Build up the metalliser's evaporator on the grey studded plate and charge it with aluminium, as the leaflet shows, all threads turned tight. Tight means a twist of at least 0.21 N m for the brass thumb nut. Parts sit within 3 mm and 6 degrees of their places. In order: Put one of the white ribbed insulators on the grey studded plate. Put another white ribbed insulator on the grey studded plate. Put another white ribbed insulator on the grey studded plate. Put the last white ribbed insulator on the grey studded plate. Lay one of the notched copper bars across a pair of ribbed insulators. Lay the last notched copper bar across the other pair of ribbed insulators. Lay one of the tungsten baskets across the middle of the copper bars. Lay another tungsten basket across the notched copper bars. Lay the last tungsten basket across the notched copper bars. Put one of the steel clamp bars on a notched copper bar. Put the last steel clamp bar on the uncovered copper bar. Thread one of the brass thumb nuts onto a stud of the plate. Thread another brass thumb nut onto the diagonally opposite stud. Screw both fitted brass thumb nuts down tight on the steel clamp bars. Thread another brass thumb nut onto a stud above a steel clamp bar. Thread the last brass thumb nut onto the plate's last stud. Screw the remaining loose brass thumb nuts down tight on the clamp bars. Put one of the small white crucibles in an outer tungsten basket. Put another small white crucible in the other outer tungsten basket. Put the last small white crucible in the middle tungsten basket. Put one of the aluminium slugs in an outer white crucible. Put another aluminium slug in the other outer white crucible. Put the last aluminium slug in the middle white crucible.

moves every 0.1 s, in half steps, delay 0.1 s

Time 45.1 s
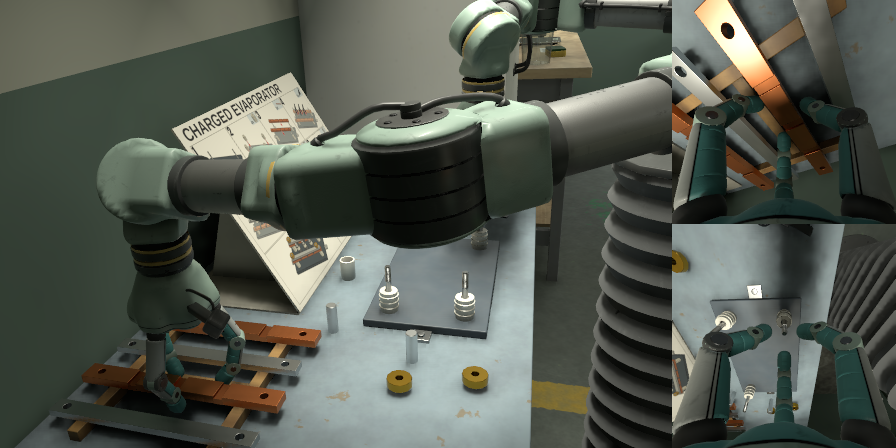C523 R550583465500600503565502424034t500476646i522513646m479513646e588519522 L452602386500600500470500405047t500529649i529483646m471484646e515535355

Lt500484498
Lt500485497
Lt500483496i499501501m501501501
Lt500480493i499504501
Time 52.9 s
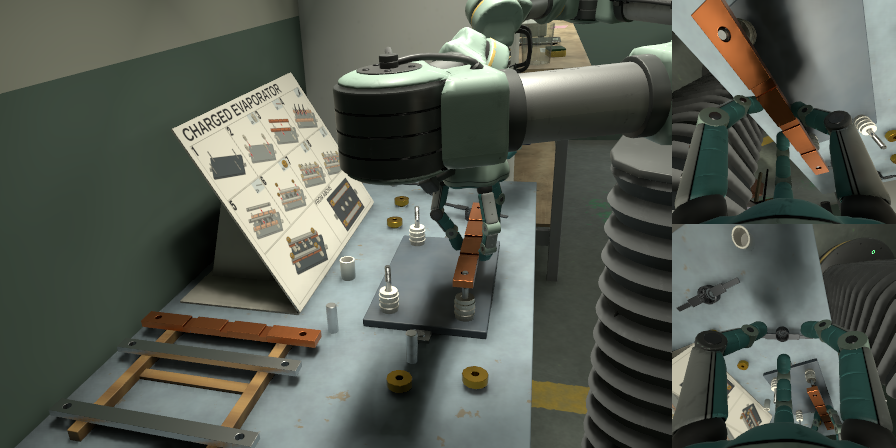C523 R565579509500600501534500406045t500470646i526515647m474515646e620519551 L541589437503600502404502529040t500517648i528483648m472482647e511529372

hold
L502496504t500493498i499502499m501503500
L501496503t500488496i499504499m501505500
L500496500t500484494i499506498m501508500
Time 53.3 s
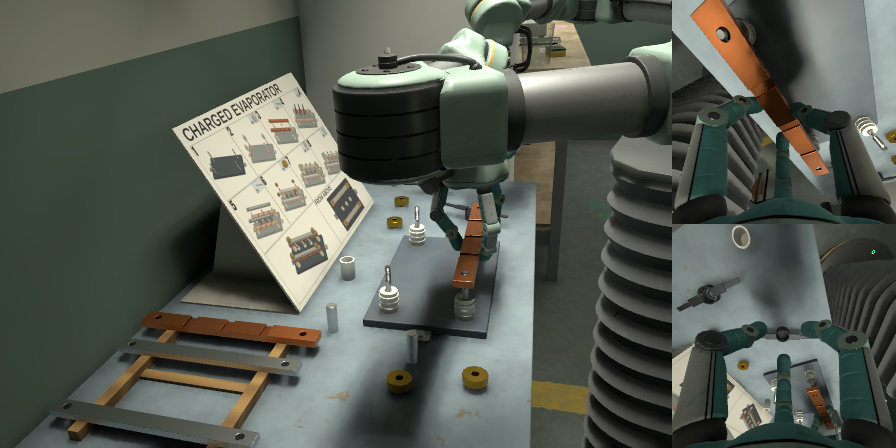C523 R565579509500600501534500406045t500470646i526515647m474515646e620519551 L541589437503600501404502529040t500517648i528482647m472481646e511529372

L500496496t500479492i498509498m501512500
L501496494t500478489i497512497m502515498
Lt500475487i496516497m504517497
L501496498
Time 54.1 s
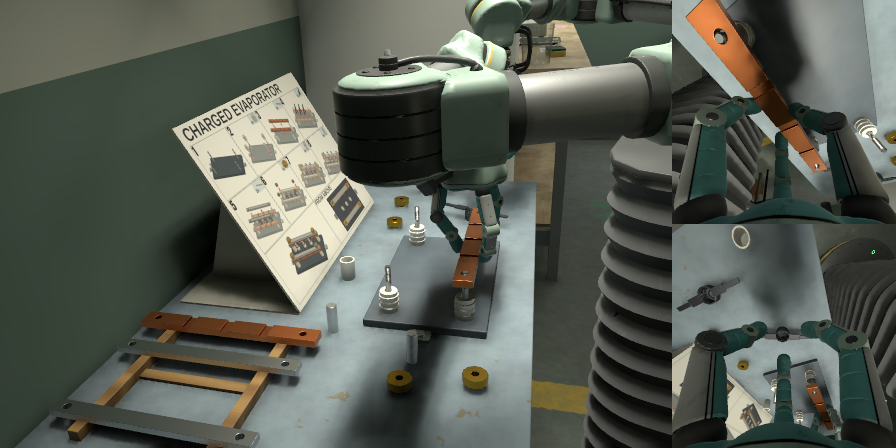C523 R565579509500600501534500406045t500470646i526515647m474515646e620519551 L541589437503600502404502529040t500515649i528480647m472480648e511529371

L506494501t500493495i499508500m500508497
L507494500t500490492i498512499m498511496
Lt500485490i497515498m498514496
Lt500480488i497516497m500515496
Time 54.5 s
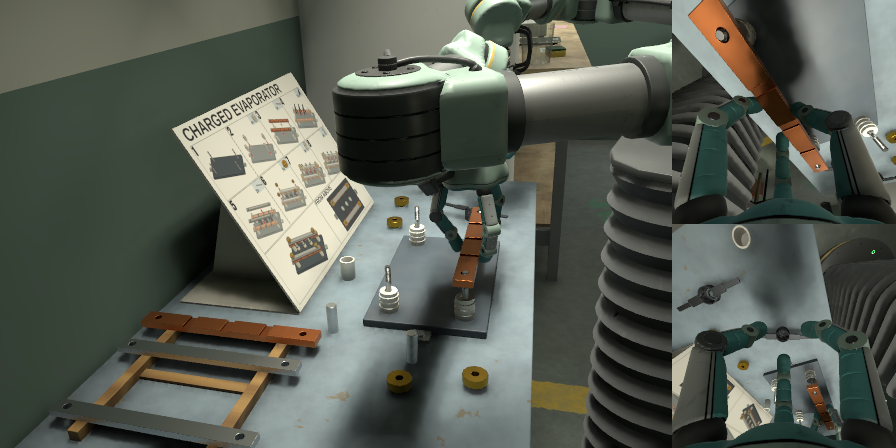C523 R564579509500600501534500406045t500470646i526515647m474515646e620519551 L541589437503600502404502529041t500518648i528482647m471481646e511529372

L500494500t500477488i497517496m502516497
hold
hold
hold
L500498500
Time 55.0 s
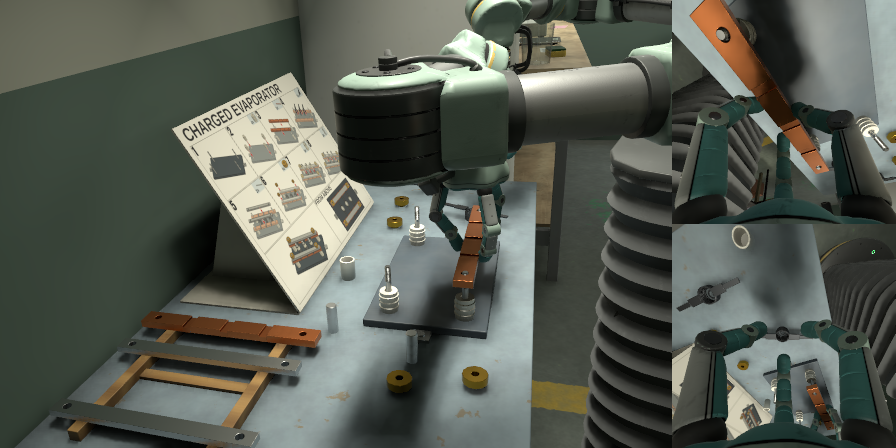C523 R565579509500600501534500406045t500470646i526515647m474515646e620519551 L541589437503600502404502529040t500518647i528483647m471482646e511529372

L500502500
L500504500
L500506500
L500506500
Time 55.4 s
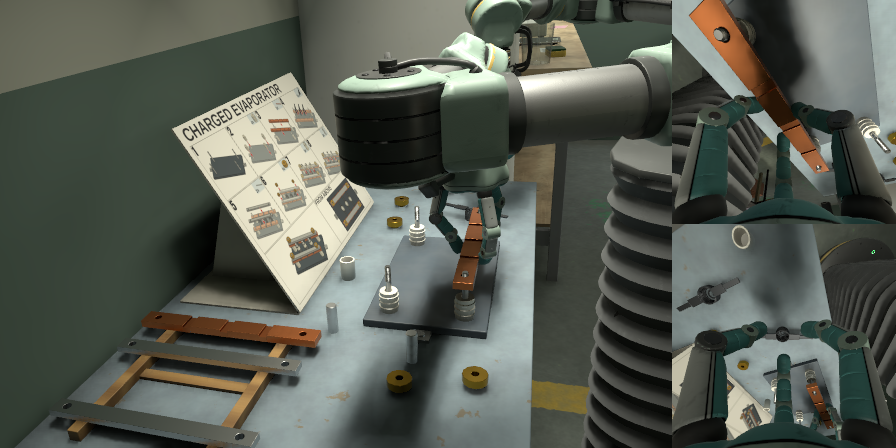C523 R565579509500600501534500406045t500470646i526515647m474515646e620519551 L541590437503600502404502529040t500518647i528483647m471482646e511530372

L500506500
L500504500
L500504500t500492500i500501500m502502501
L503494499t500487498i500502499m503504501
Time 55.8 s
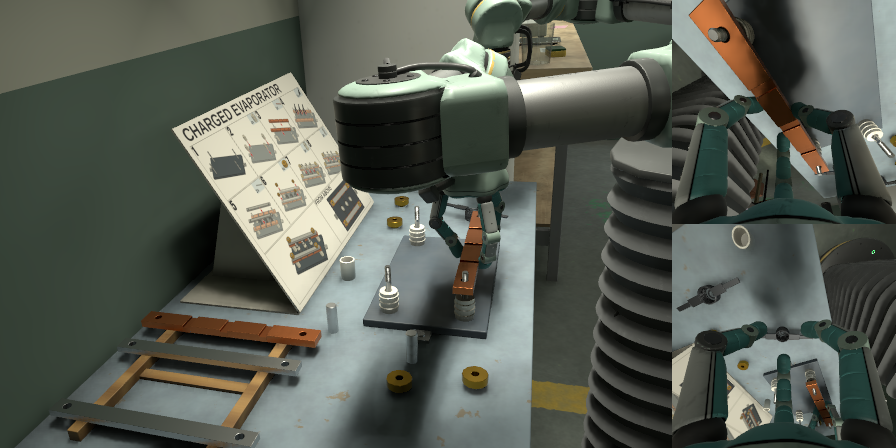C523 R565579509500600501534500406045t500470646i526515647m474515646e620519551 L541592437503600502404502529040t500518647i528483647m471482646e511531372

L500494500t500488499i499504499m503506502
Lt500483495i499508498m504510500
Lt500479491i498511498m504514498
Lt500477487i497514497m504517496
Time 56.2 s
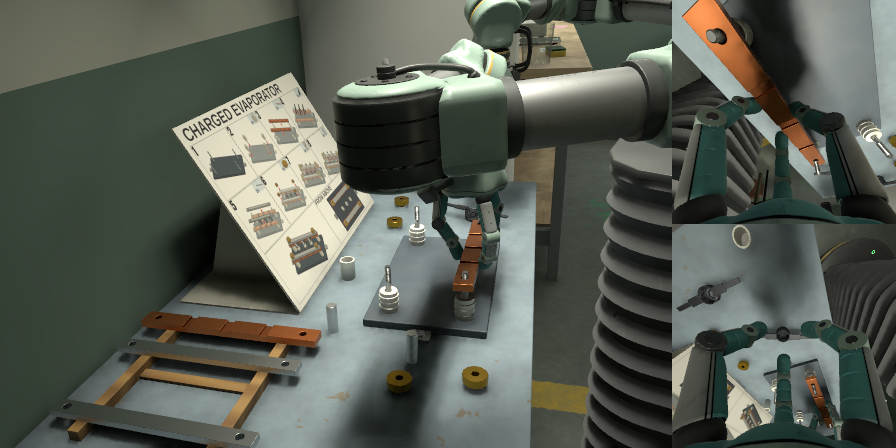C523 R564579509500600500534500406045t500470646i526515647m474515646e620519551 L541592437503600502404502529041t500516651i529480647m472480649e511531372

hold
hold
L506496497t500493494i499506500m499506497
L508498495t500493494i498509500m497507497
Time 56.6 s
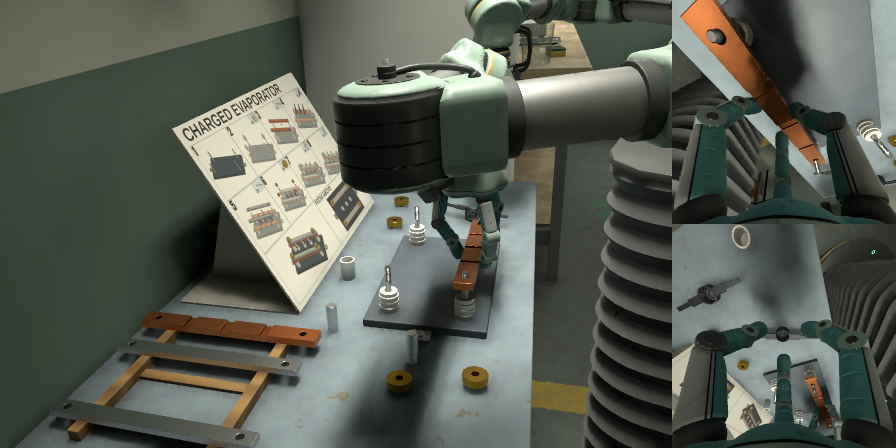C523 R565579509500600501534500406045t500470646i526515647m474515646e620519551 L541592437503600502404502529040t500516649i528481647m472480648e511531371

L510498494t500491493i498512499m495509497
Lt500484490i498514498m498512496
L503496499t500478488i497514497m500513497
L497496501t500477489i497514496m504513498
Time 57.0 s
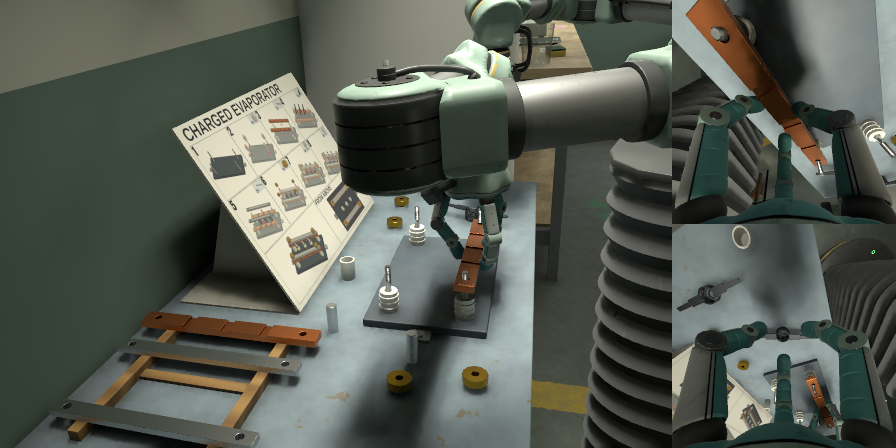C523 R565579509500600501534500406045t500470646i526515647m474515646e620519551 L542592436503600502404502529041t500519647i528484647m469484645e511531371

L493496500
L490496501t500491499i499500499m504500502
L491496504t500487498i499502498m506501502
Lt500487498i498504497m508503502
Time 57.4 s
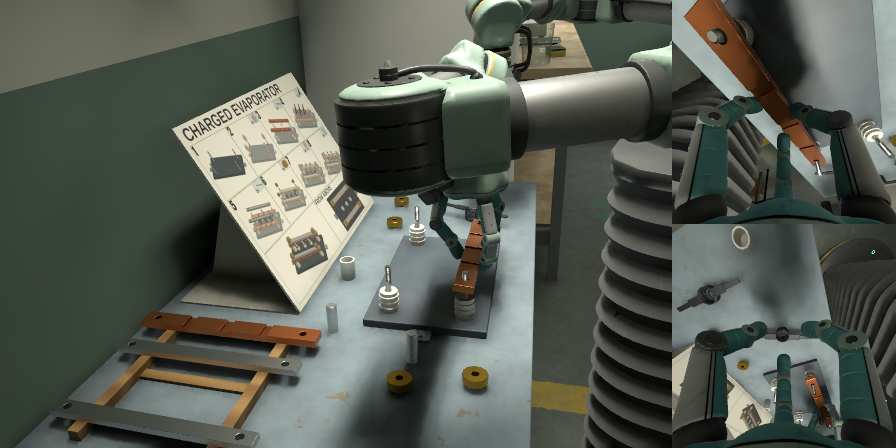C523 R565579509500600501534500406045t500470646i526515647m474515646e620519551 L541592437503600502404502529042t500517648i528480647m470481647e511531371

L501496503t500484495i498510496m507507501
L505498499t500482492i496515496m507513499
L510498499t500481489i494518496m506518497
L514498496
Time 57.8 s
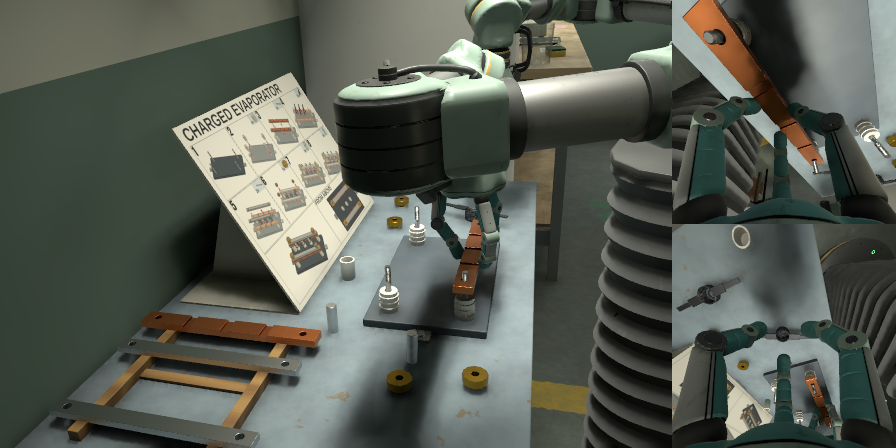C523 R564579509500600501534500406045t500470646i526515647m474515646e620519551 L541592437503600503404502529040t500514650i529479646m473478649e511531371

L511498497
Lt500493495i498506501m497506498
L501496498t500490493i497508501m494506498
L498496499t500488492i496510500m492506497
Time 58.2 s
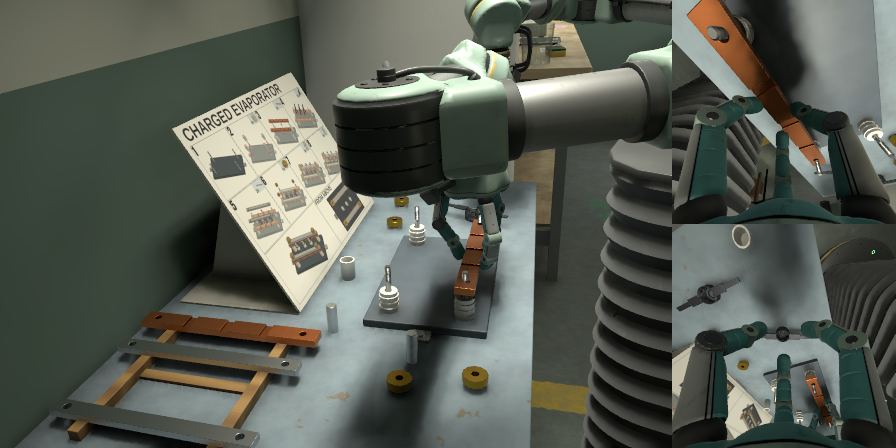C523 R564579509500600501534500406045t500470646i526515647m474515646e620519551 L542592437503600502404502529041t500518649i529481647m472481648e511531371

Lt500482489i496512498m493508497
Lt500478488i495514496m497510497
Lt500477489i497515496m502511498
hold
hold
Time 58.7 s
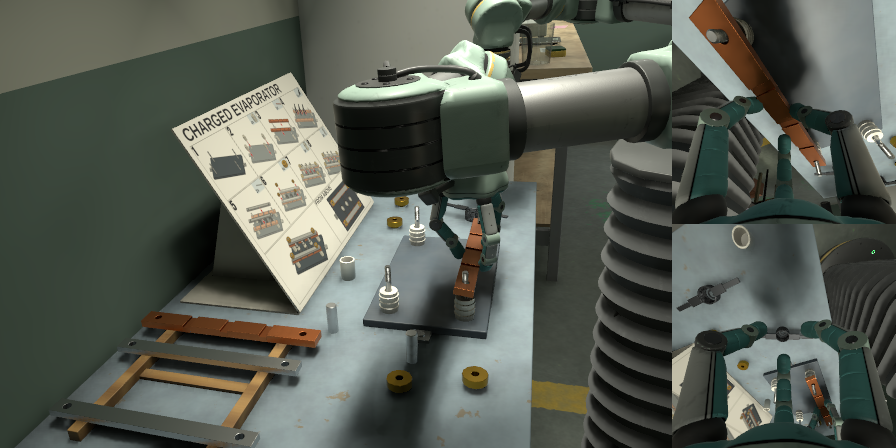C523 R565579509500600501534500406045t500470646i526515647m474515646e620519551 L541592437503600502404502529042t500515647i529481648m467481646e511531371

L503496499t500493499i499506497m508504502
L503500499t500490498i500507497m507504502
L503504499t500487497i500510497m507504503
L503506499t500484494i499510497m508507500
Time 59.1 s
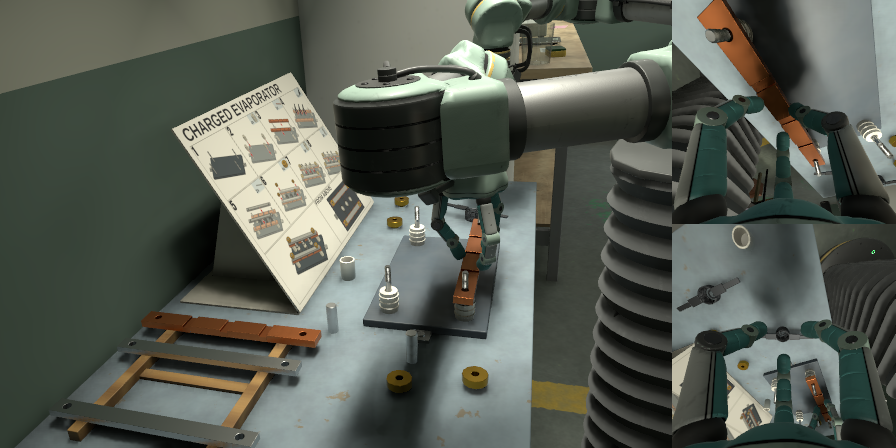C523 R565579509500600501534500406045t500470646i526515647m474515646e620519551 L541592437503600502404502529036t500511647i529483646m472482648e511531371

L503494499t500489495i498511497m506507498
Lt500491494i496512497m504508496
hold
hold
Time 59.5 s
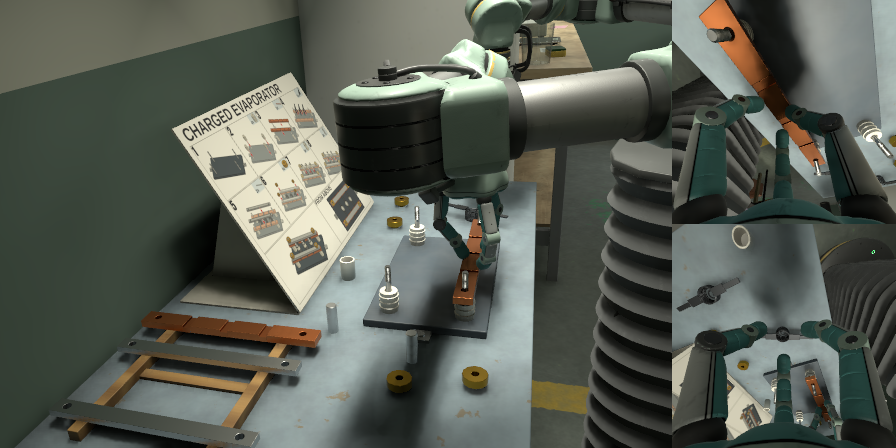C523 R565579509500600500534500406045t500470646i526515647m474515646e620519551 L541592437503600502404502529034t500511647i529483646m474483648e511531371

Lt500502499i497502501m496502498
Li496502501m494503498
L499496502t500502499i495502502m492504498
L498504503t500501500i495503501m497501500
Lt500500501i496504499m501499501
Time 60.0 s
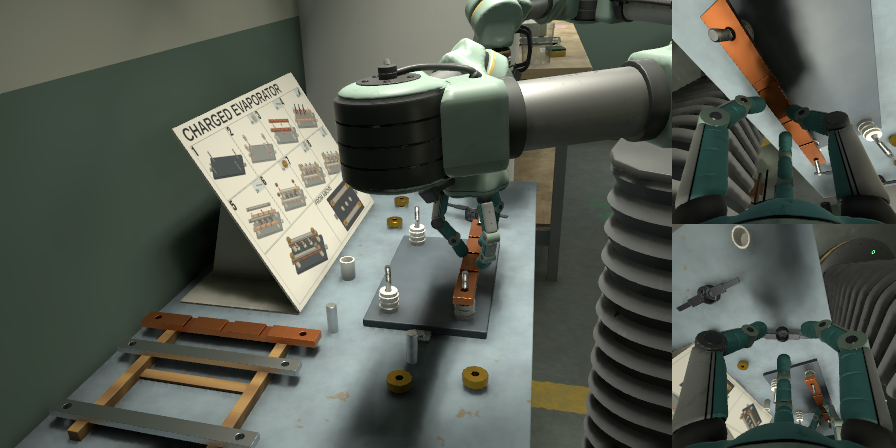C523 R565579509500600501534500406045t500470646i526515647m474515646e620519551 L541592437503600502404502529036t500513646i527483648m469486645e511531372

L498504503t500499501i498506497m504498502
Li503506497
Lt500498500i506506497m505497501
Li506509497m506496501
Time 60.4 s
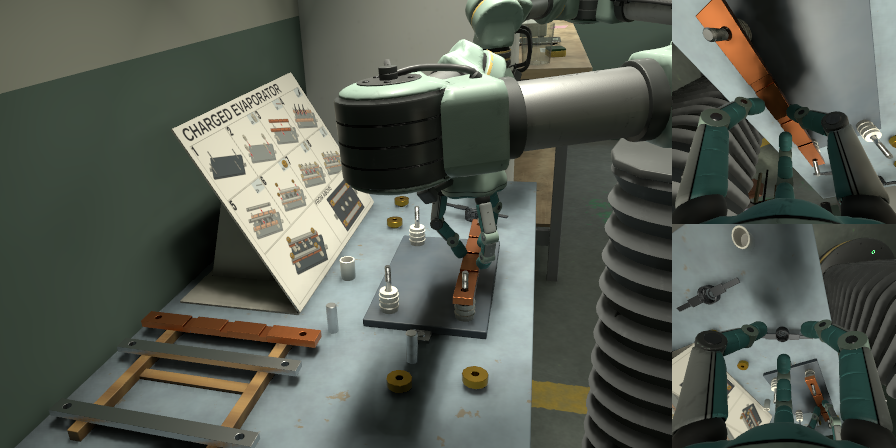C523 R565579509500600501534500406045t500470646i526515647m474515646e620519551 L541592437503600502404502529036t500512647i527481647m471485646e511531372

L499502497t500498499i505512496m506496501
Li501514497m506496501
L501498498500500500500t500501500i497516498m504496501
Li497516499m500496501
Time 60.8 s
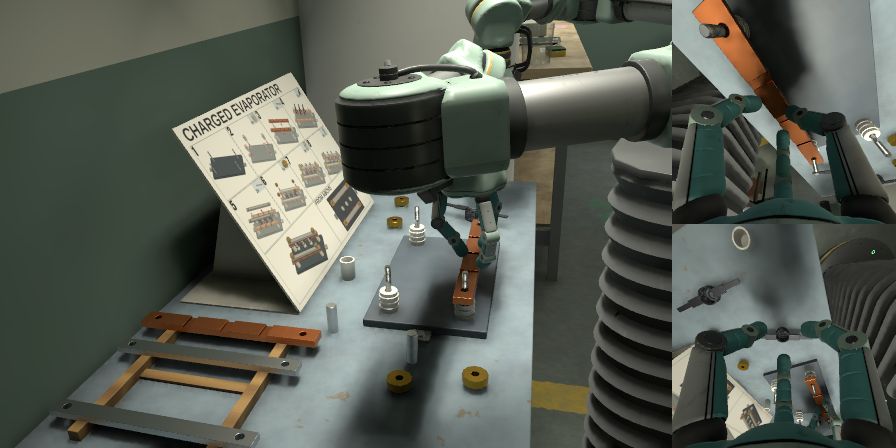C523 R565579509500600500534500406045t500470646i526515647m474515646e620519551 L541592438503600503404502529035t500510646i532481645m475484647e511531372

Li496504501m495501500
Li493502501m494503499
Li491502501m496503499
Lt500516500i493505499m503503499
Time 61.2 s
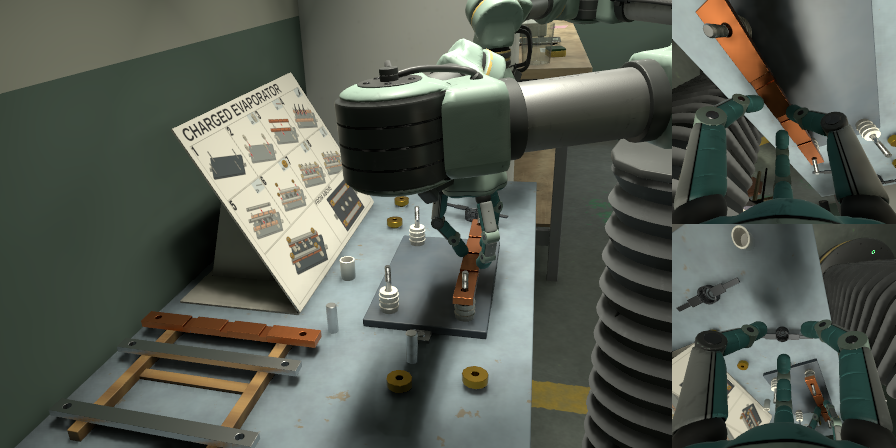C523 R565579509500600501534500406045t500470646i526515647m474515646e620519551 L541592437504600502404503528036t500512646i530482647m473483647e511531372

Lt500525500i503502499m497498500
L503496499i505502498
L502488501i506502498m495497500
L501482498i505503498
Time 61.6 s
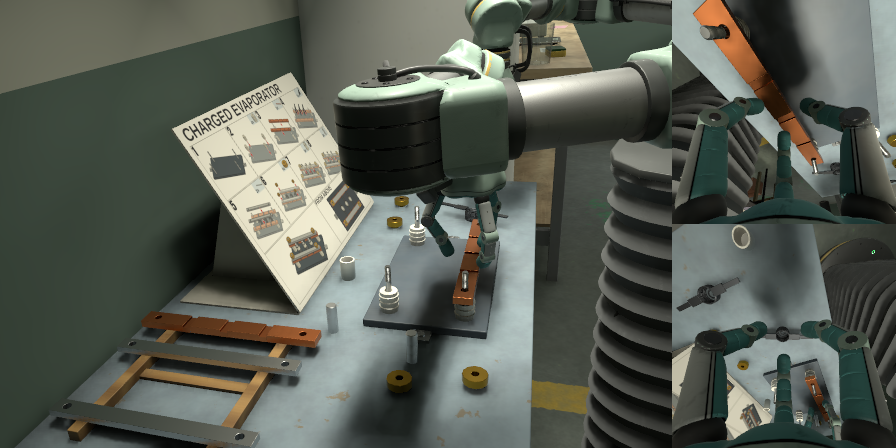C523 R565579509500600501534500406045t500470646i526515647m474515646e620519551 L541592438503600502404502529051t500533647i528481647m471483647e511531372

L501484498i504503499
Li501500500
Li499498501
hold
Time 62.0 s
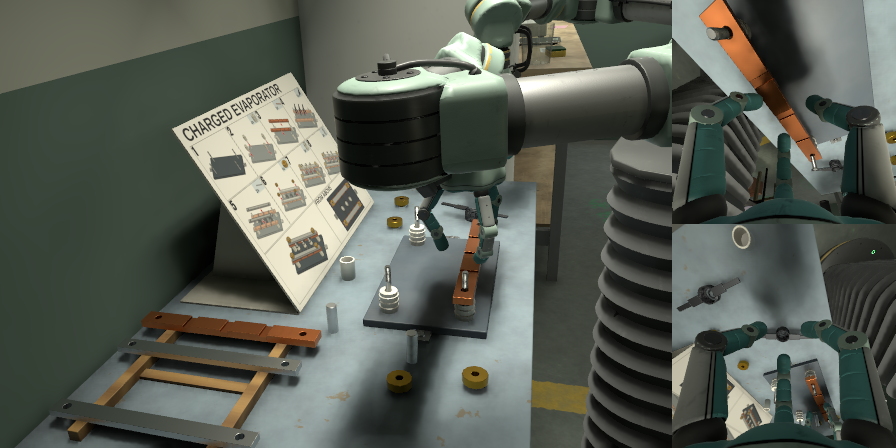C523 R565579509500600501534500406045t500470646i526515647m474515646e620519551 L541590438503600502404502529057t500536646i533483646m468482646e511530372

hold
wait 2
R490502517500512500500
R475506534500524500500 L505498499
R463510550500536500500
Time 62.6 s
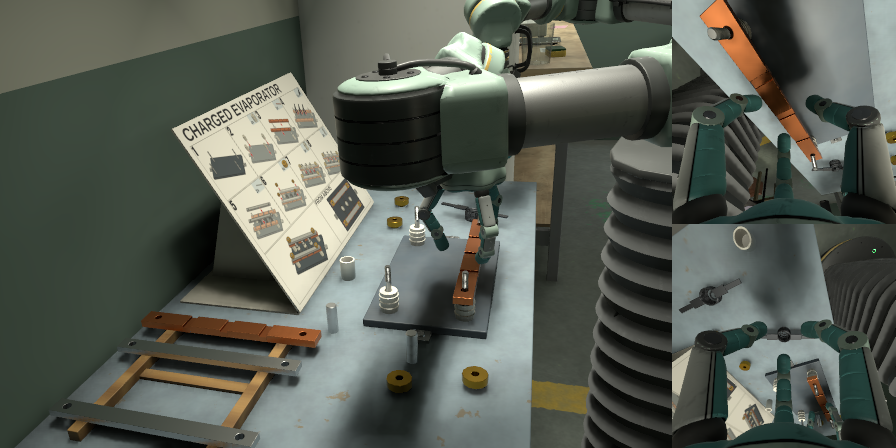C523 R563580510500600501531500405045t500470646i526515647m474515646e620519551 L541590437503600502404502529057t500536646i532482646m468482646e511530372

R459512555500540500500 L507498500
R458512556500542500500 L507496500
R458512556501544503500 L508494498
R458512556501544503500 L506490497
